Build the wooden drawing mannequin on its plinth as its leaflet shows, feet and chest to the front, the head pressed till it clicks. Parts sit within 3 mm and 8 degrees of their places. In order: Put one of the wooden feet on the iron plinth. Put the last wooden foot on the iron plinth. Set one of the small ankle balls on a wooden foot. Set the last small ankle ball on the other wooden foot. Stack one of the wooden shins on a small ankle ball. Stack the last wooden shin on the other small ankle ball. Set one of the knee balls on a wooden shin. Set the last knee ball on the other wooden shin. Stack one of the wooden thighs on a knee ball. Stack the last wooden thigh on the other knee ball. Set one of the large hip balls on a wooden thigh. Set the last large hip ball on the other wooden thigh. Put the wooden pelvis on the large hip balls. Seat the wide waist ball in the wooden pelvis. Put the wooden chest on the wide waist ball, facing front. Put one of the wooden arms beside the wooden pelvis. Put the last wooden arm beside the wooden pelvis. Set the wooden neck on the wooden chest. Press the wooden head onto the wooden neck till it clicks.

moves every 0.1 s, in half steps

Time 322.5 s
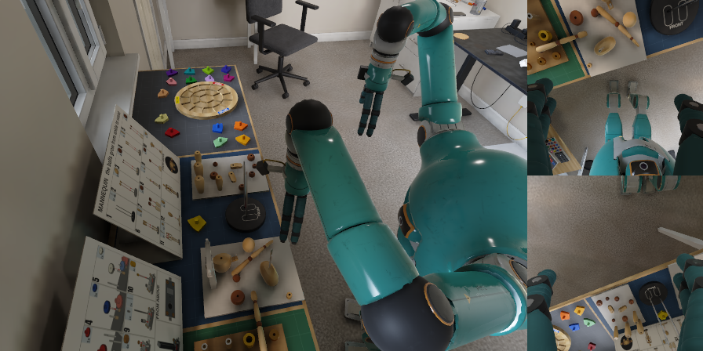C547 R569616419499600500483499401126t500425646i512574647m488574647e619575474 L517629347500600499516501599126t500575645i512426647m488426647e540584278

hold
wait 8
Rt500501500i500499500m500499500 L497500497
Rt500509500i500491500m500491500 L482500477500494500500
Rt500512500i500488500m500488500 L463500451500488500500
Rt500511500i500489500m500489500 L452500425500482500500
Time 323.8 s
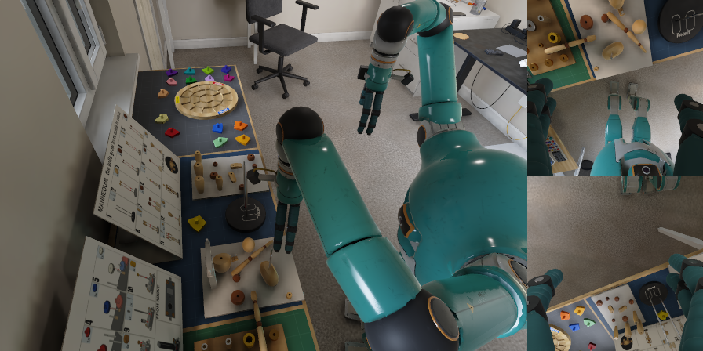C547 R569616419499600499483499401112t500435646i512564647m488564647e619575474 L512629340500600500510500599126t500575645i512426647m488426647e540586274

Rt500508499i500490499m500490499 L449500409500480500500
Rt500507500i500489500m500489500 L450500394500478500500e524516439
Rt500506500i500489500m500489500 L459500387500476500500e531512439
Rt500506500i500488500m500488500 L469498386498478501500
Rt500507499i500489496m500489496 L481500392498480501500
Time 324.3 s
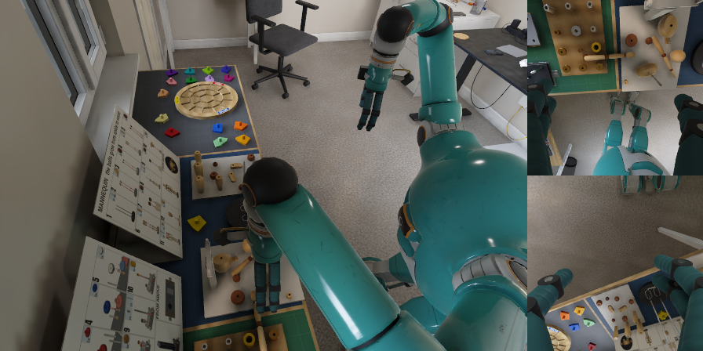C547 R569616419499600499483499401086t500445646i512548647m488548647e619575474 L501629310501600500489500599126t500575645i512426647m488426647e547591258

Rt500508500i500489492m500489492 L490500406498482501500
Rt500508500i500487485m500487485 L497500427498486501500
Rt500509497i500488487m500488487 L499500458500492500500
Rt500509494i500489492m500489492
Rt500509490i500495497m500495497
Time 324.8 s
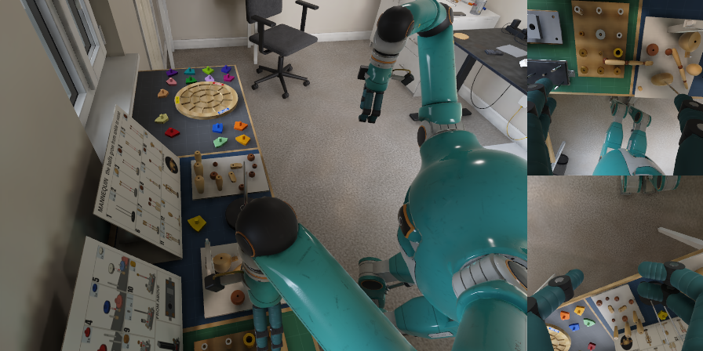C547 R569616419499600499483499401053t500459642i512529631m488529631e619575474 L500629297500600500480500598126t500575645i512426647m488426647e553594249

Rt500512486i500496499m500496499 L501500502498500501500
Rt500511489i500496499m500496499
Rt500508494i500497500m500497500
Rt500506498
Rt500496504i500498499m500498499
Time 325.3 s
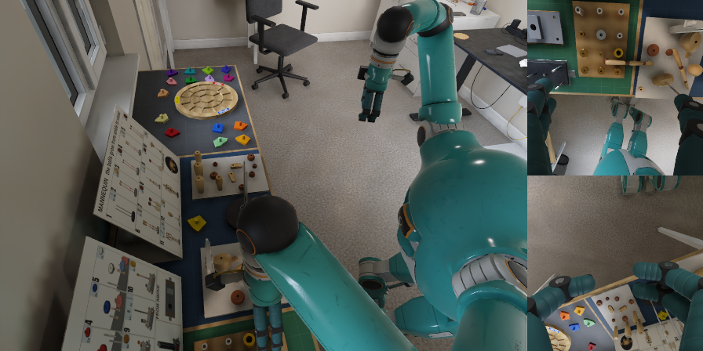C547 R569616419499600500483499401035t500472629i512525631m488525631e619575474 L500629297500600499480501598126t500575645i512426647m488426647e553594249

Rt500503501i500493498m500493498
Rt500503499i500500501m500500501
Ri500502501m500502501
R501500497498498501500t500502499i500503501m500503501
R501500496496494499500
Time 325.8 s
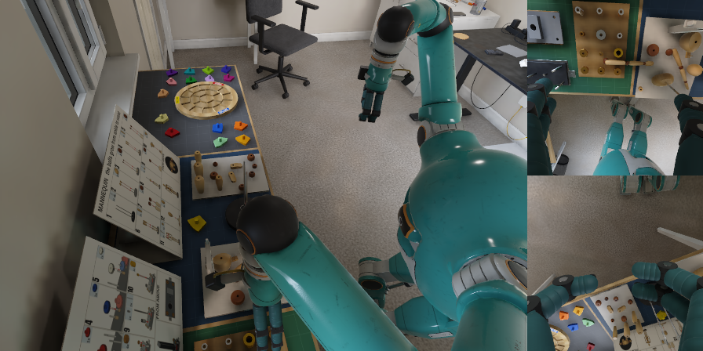C547 R569616419499600499484498401033t500474629i512524631m488524631e619575474 L500629297500600499480501598126t500575645i512426647m488426647e553594249

R502502493493490498500e504500501
R503502489491488499500
R504500486490486501500e508502504
R503500484485484501500e510502505
R503500482484482501500e510504505
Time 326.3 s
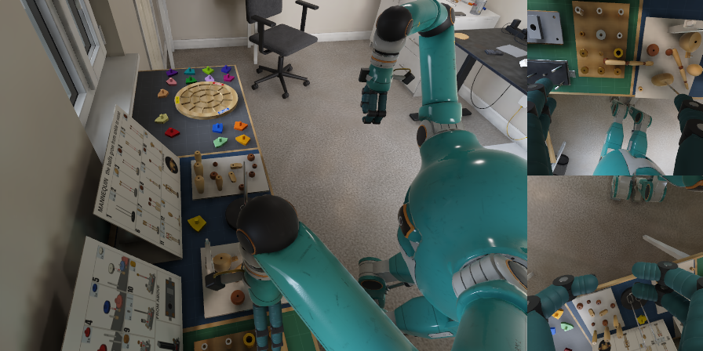C547 R570617415500599488497488401032t500475630i512524631m488524631e621575475 L500629297500600499480501598126t500575645i512426647m488426647e553594249

R504498480482478502500e509506508
R505496477480476502500e511506507
R504496473477474506500e513506508
R503494472473474507500e511508509
R503490470472472509500e512508511
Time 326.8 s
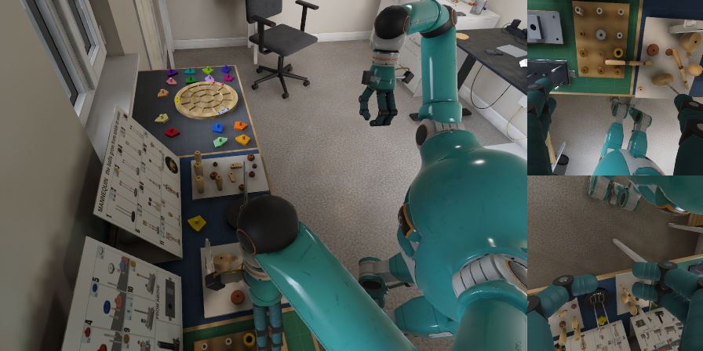C547 R571615408501594467522467408032t500475630i512524631m488524631e624577477 L500629297500600499480501598126t500575645i512426647m488426647e553594249

R501486470470470512500e512510511
R500482468469470514500e514510510
R498478467466470518500e514512510
R497472465463472523500e515514512
R494468468463474527500e513516515
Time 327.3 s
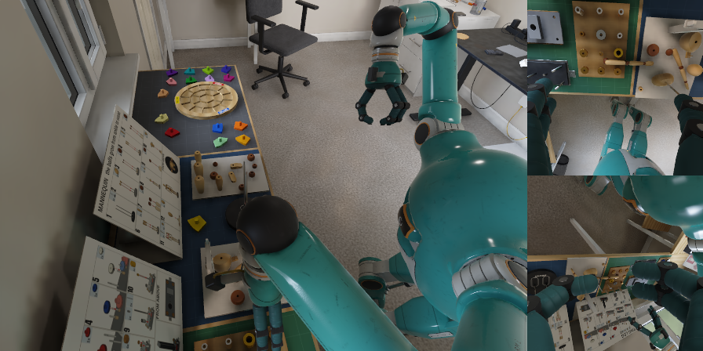C547 R571608398498579439553449432033t500475630i512524631m488524631e628580479 L500629297500600499480501598126t500575645i512426647m488426647e553594249

R492464469461474530500e511516513
R488460470460476532500e511516513
R484456476461480536500e511518513
R481452481461484540500e509520516
R478448484461488542500e509520516
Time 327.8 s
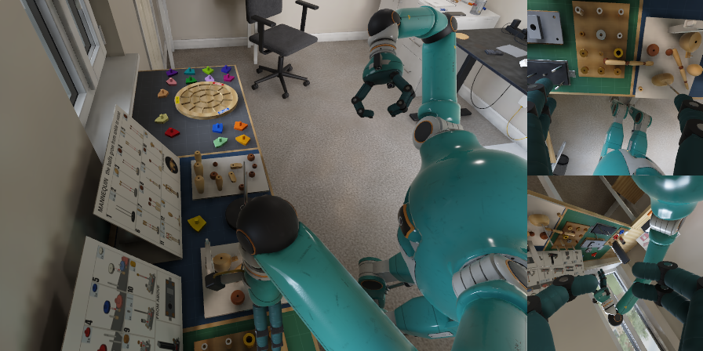C547 R566595391490549414581454465033t500475630i512524631m488524631e631584483 L500629297500600499480501598126t500575645i512426647m488426647e553594249

R474446492463492546500e507520515
R470444497465498547500e507522515
R465444503465504547500e505524515
R461446511467508547500e503524516
R456448519471514547500e501524516
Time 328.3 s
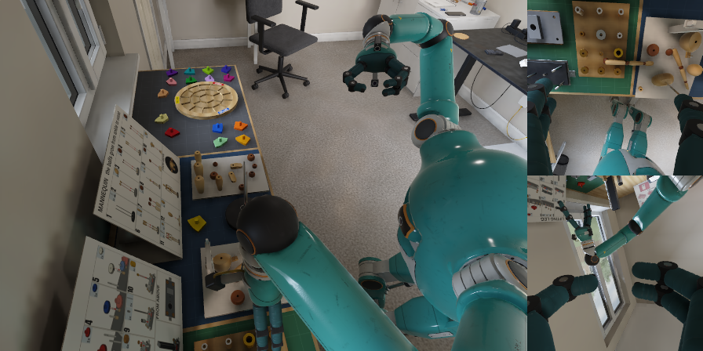C547 R556579392474512404595485473033t500475630i512524631m488524631e632590487 L500629297500600499480501598126t500575645i512426647m488426647e553594249

R451452525475520546500e499524515
R449458530478526541500e499524515
R447466537483530537500e496524514
R444476540489534535500e494524513
R440488543493536530500e491522511
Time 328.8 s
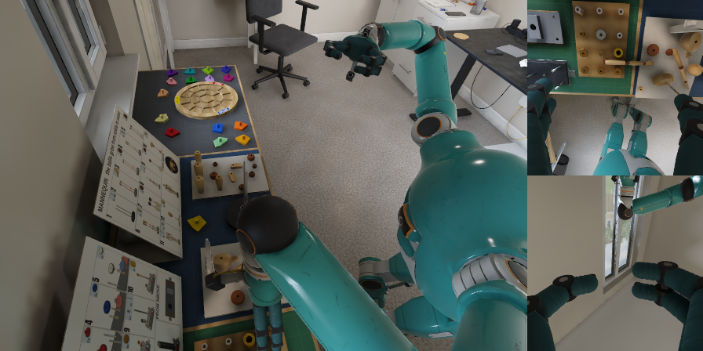C547 R541569402450483415584513448033t500475630i512524631m488524631e631596491 L500629297500600499480501598126t500575645i512426647m488426647e553594249

R439500543499538523500e489522512
R439510543504538520500e485522511
R438524542508538512500
R432536543511540501500
R432544542510540486500
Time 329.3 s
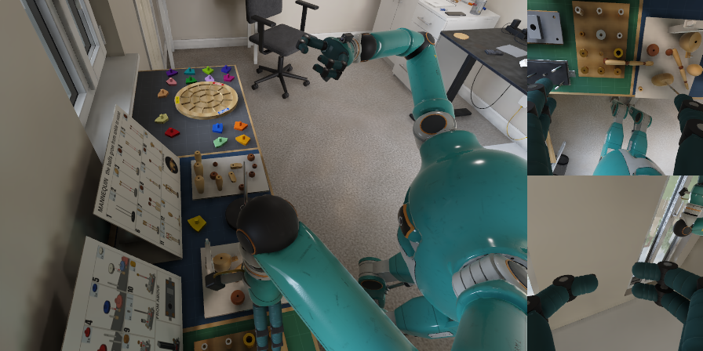C547 R522575415424482437559524423033t500475630i512524631m488524631e627602494 L500629297500600499480501598126t500575645i512426647m488426647e553594249

R436548536505534471500
R446548526498526461500e456518506
R458550514494520456500e454508500
R470548504491516453500e453506499
R482552496492514450500e452502495
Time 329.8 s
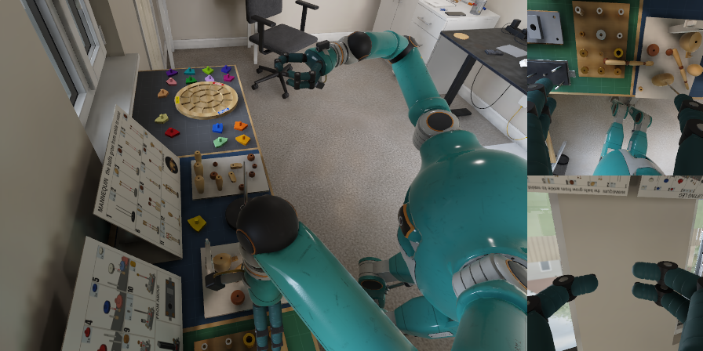C547 R510590420412514454546498411033t500475630i512524631m488524631e615606495 L500629297500600499480501598126t500575645i512426647m488426647e553594249

R494554489496512451500e453498492
R504552482501508451500e454492490
R516552478505504450500e453488486
R526548477508502453500e457486485
R533546479511502456500e459486484
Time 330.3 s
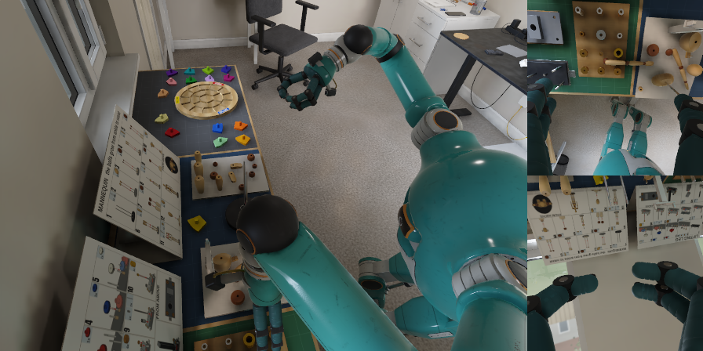C547 R514605415425553460537482409033t500475630i512524631m488524631e603604491 L500629297500600499480501598126t500575645i512426647m488426647e553594249

R538540481515500457500e463480483
R542534482517498461500e466476480
R546530485518498465500e470478480
R547524491518498467500e472478480
R549518494519496468500e477478482
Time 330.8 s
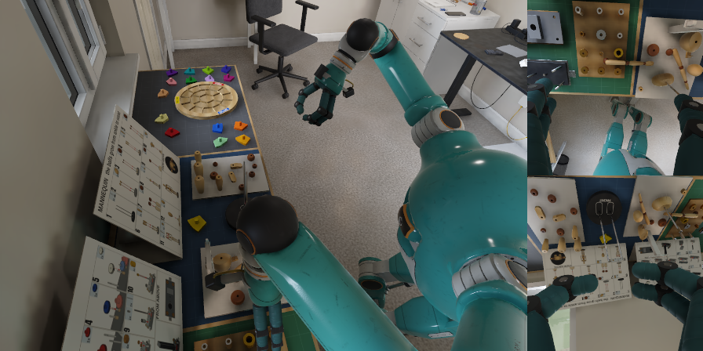C547 R527614411450581469532484407033t500475630i512524631m488524631e594598486 L500629297500600499480501598126t500575645i512426647m488426647e553594249

R547514497520496472500e477478480
R544510500519496475500e479480480
R540506501518496477500e483480480
R537502503517498480500e486480482
R535500503515498482500e486482484
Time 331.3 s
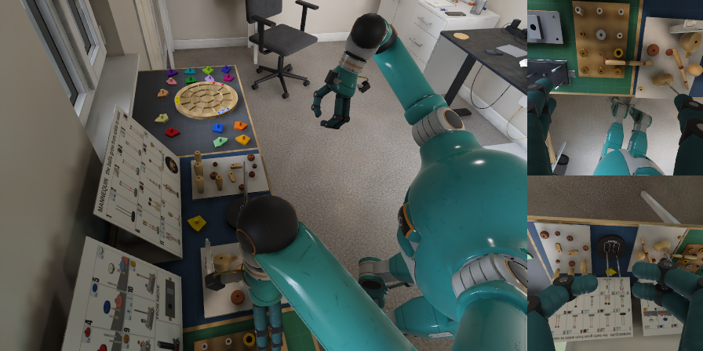C547 R540617411470594483533493406033t500475630i512524631m488524631e589593482 L500629297500600499480501598126t500575645i512426647m488426647e553594249

R529500505514496485500e489484485
R525500504513498487500
R520498504511498490500
R516498503508498493500
R509498503505500496500
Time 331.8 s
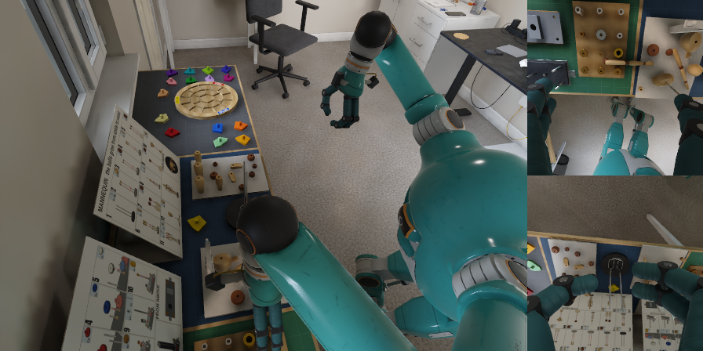C547 R546616413480598492535499406033t500475630i512524631m488524631e587590479 L500629297500600499480501598126t500575645i512426647m488426647e553594249

R505498503503500497500
hold
hold
hold
B506497500
B516492501
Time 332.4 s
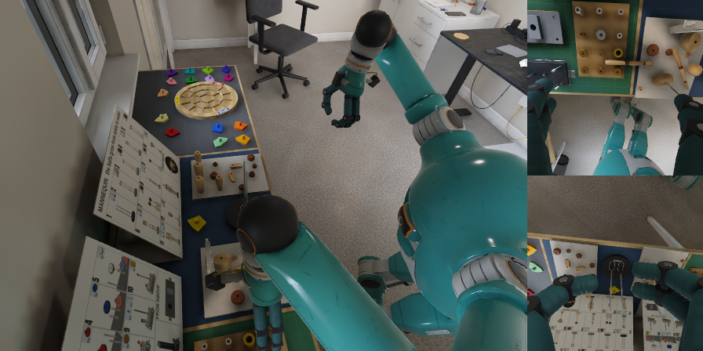C547 R546616413480598493535500406033t500475630i512524631m488524631e586589479 L500629297500600499480501598126t500575645i512426647m488426647e552594250

B528487502
R493504504 B538482503
B546479503
B552476503
B555474504
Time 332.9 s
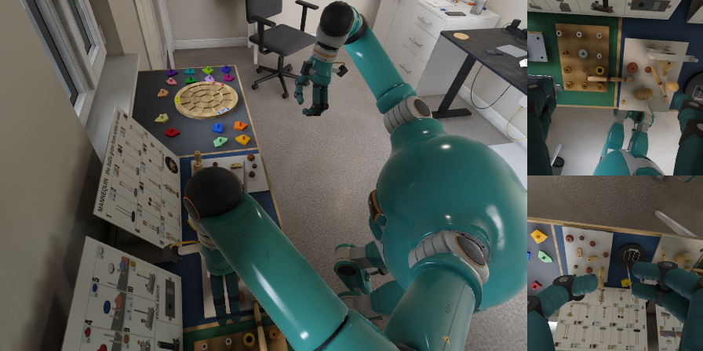C547 R525616426481598493536500407033t500475630i512524631m488524631e565589492 L481629309500600499479501598126t500575645i512426647m488426647e533594262

B556474504
B555474504
B552476503
B546479503
B537483502
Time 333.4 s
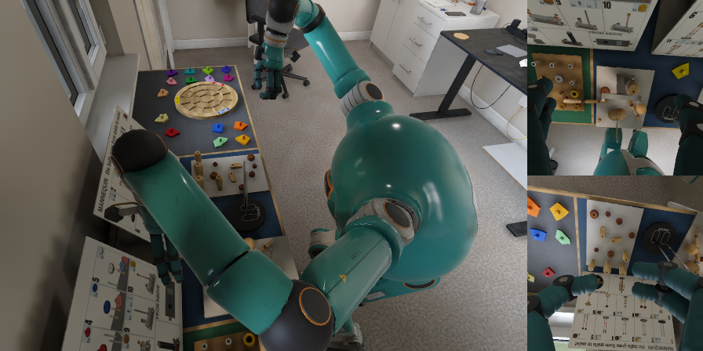C547 R497616443481598492537500407033t500475630i512524631m488524631e536589509 L454629326500600499478501597126t500575645i512426647m488426647e508594280

B527487502
B516492501
hold
hold
hold
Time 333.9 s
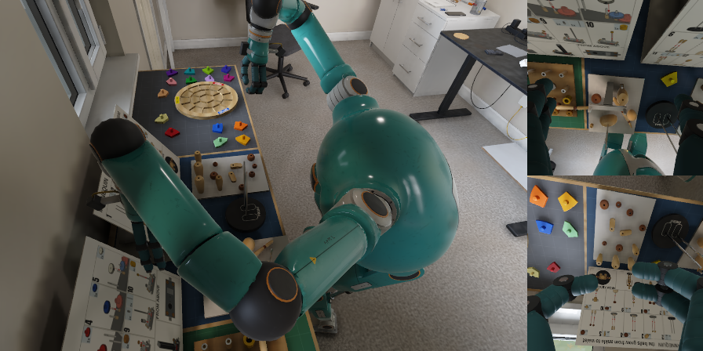C547 R490616447481598492537500407033t500475630i512524631m488524631e528589514 L447629330500600499477501597126t500575645i512426647m488426647e501594284

hold
hold
hold
hold
R500504500
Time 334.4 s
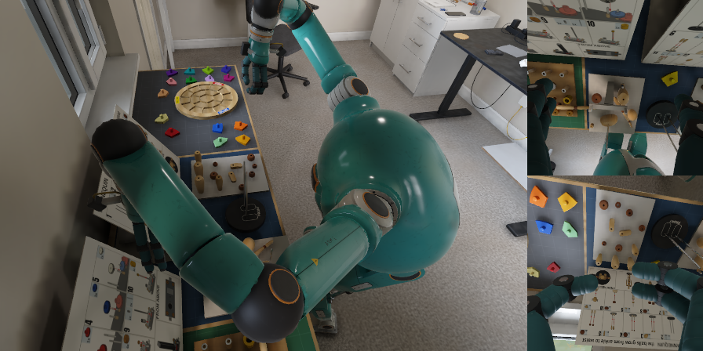C547 R490616447481598492537500407033t500475630i512524631m488524631e529589514 L447629330500600499477501597126t500575645i512426647m488426647e501594284

R497532499
R493564498
R488594496
R485616494e495536516
R485628494e492540515
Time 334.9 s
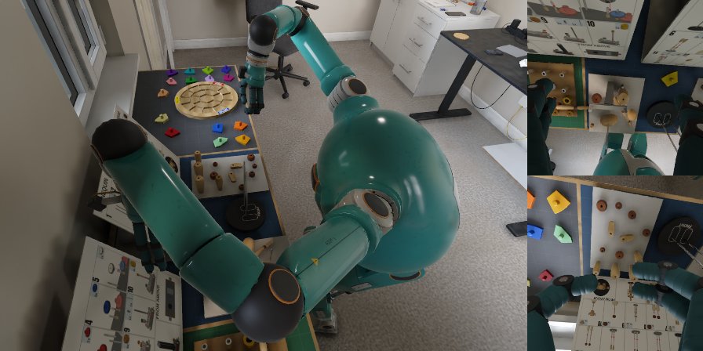C547 R487636446481598493537500407033t500475630i512524631m488524631e527596517 L447629330500600499477501597126t500575645i512426647m488426647e501594284

R487630494498498501500e487546511
R487630494e482550508
R487628492e476550504
R487624492e472552499
R487616494e474552498
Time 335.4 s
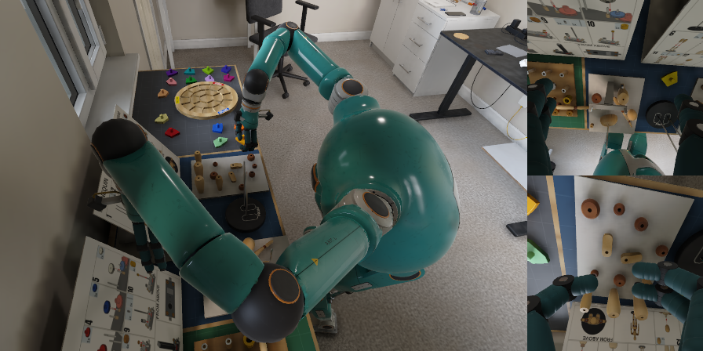C547 R483672445481598493537500407033t500475630i512524631m488524631e521610518 L447629330500600499477501597126t500575645i512426647m488426647e501594284

R490594495498500501500
R492568496
R496536499
hold
R500500500
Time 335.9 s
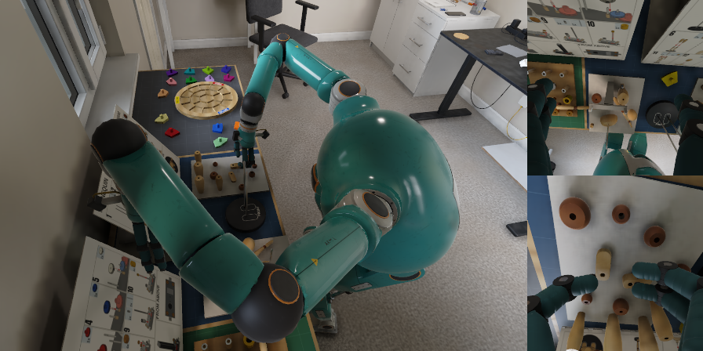C547 R481688444481598492537500407033t500475630i512524631m488524631e518618517 L447629330500600499477501597126t500575645i512426647m488426647e501594284

hold
R499500503
R496510508500502500500
R494522513
R494534513500502500500
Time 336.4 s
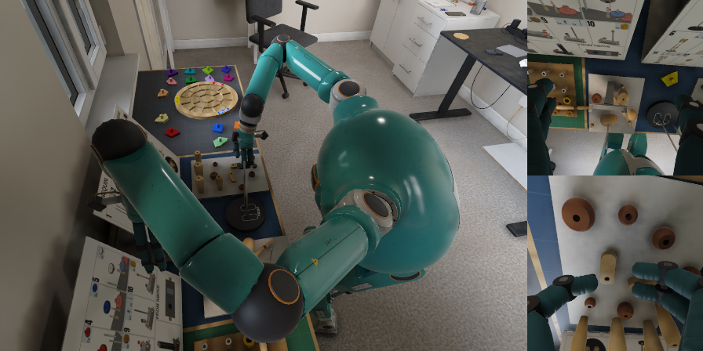C547 R480692446481598492536500407033t500475630i512524631m488524631e518619518 L447629330500600499477501597126t500575645i512426647m488426647e501594284

R496538508500504500500
R498528501
R498516501
R498510501
R500506500
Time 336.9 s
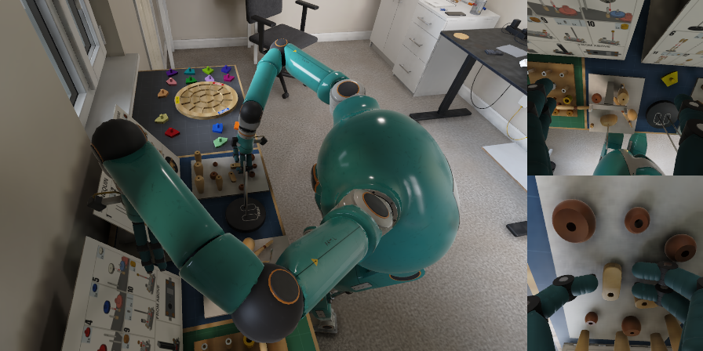C547 R480698446480598493535500406033t500475630i512524631m488524631e518623518 L447629330500600499477501597126t500575645i512426647m488426647e501594284

R500504500
hold
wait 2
Rt500506500i500495500m500495500
hold
Ri500495500m500495500
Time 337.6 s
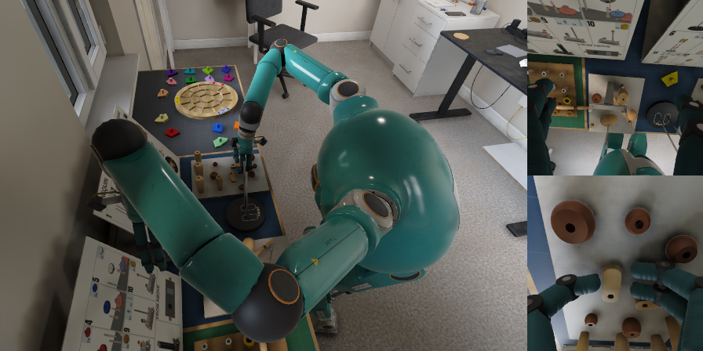C547 R480698447480598493535500406026t500479630i512521631m488521631e517623518 L447629330500600499477501597126t500575645i512426647m488426647e501594284

Rt500503500i500495500m500495500
Ri500495500m500495500
Rt500502500i500495500m500495500
Rt500503500i500495500m500495500
Rt500504500i500495500m500495500
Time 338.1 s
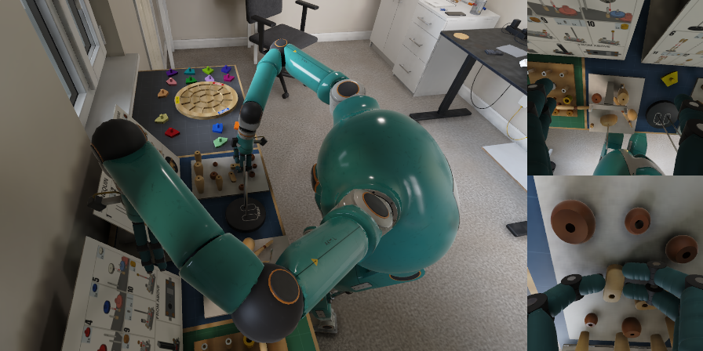C547 R480698446480598493535500406015t500482630i512514631m488514631e517623518 L447629330500600499477501597126t500575645i512426647m488426647e501594284

Rt500499500i500498500m500495500
Rt500501498i500499499m500499499
Rt500503497i500497498m500498498
Rt500505497i500497498
hold
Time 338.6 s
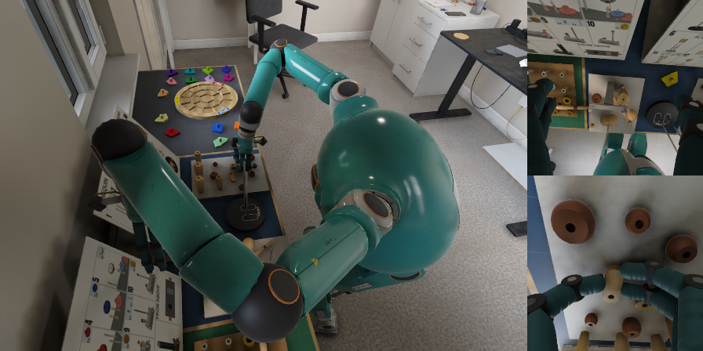C547 R480698447480598493535500406014t500482629i512513631m488513630e517623518 L447629330500600499477501597126t500575645i512426647m488426647e501594284

Rt500505498i500496498m500496498
hold
hold
R500488500t500505498
R501474497
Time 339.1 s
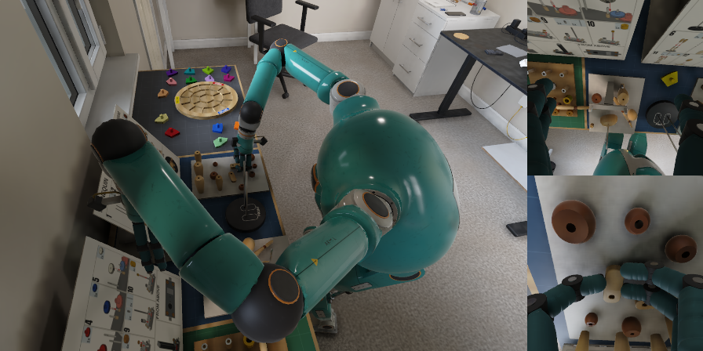C547 R480697447480598493535500406013t500483629i512513631m488513630e518623518 L447629330500600499477501597126t500575645i512426647m488426647e501594284

R501448491
R502422480i500495498
R507402464e486446477
R510392448502498499500
R512386439
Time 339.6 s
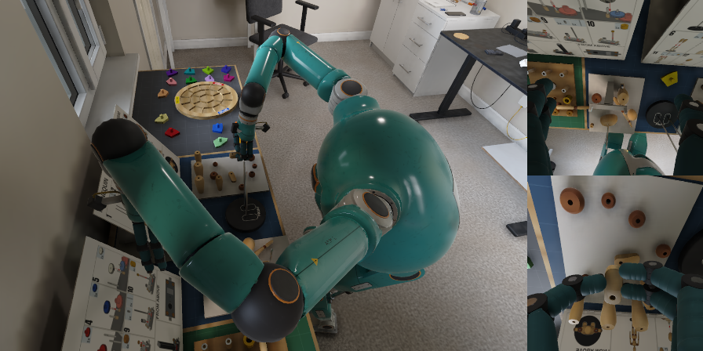C547 R481674438480598493536500407012t500483630i512512630m488513630e515611513 L447629330500600499477501597126t500575645i512426647m488426647e501594284

R512388435502500499500t500506498m500495498
R511392431503500501500e467436437
R512394427
R514396422
R515402419502498499500
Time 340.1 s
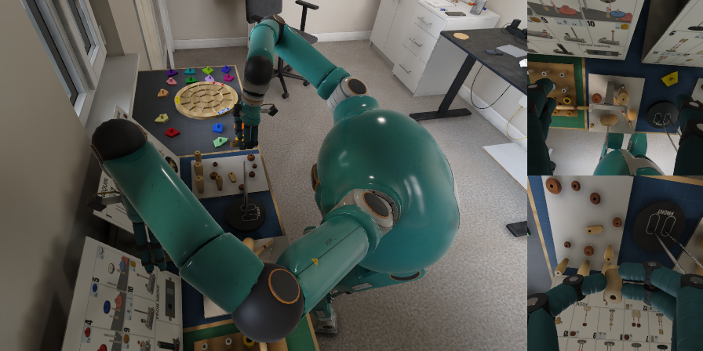C547 R485644418480598493536501407012t500483630i512511630m488513631e506594496 L447629330500600499477501597126t500575645i512426647m488426647e501594284

R514414422e483444417
R513430426e492450425
R513452437
R509474451
R504490473
